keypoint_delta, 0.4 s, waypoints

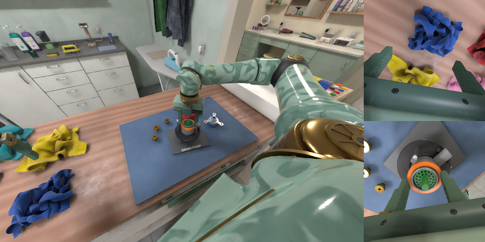R 27 384 366, 0 100 0, 97 0 -24, 56. L -461 309 129, 0 100 0, -77 0 -64, 110. Base. Head -40 46. Camera 516, 0 72 70, 100 0 0

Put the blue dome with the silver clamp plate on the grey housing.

R500462500501499500501499500 L500500500 B500500500
